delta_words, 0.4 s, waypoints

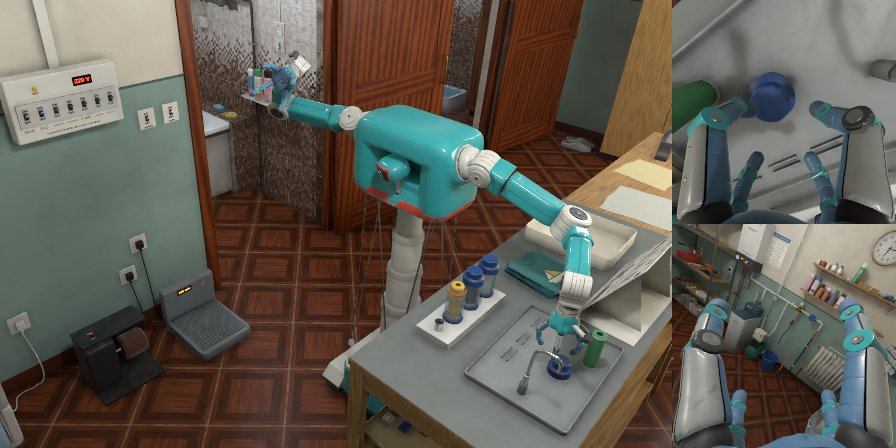R -191 549 1735, -32 7 -94, -89 33 33, 126, tips 0 -73 123, 72 0 123, 0 72 123, -72 0 123. L 642 1084 1142, 0 100 1, -47 1 -88, 68, tips 0 41 123, 41 0 123, 0 -41 123, -41 0 123. Base. Camera 1996, 1 52 85, 100 -2 0

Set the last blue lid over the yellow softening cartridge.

R right 0 tipaway 0m500500500 L right 22 down 12 near 14 ccw 23 close 1t500500500i500500500m500500500r500500500 B501500500
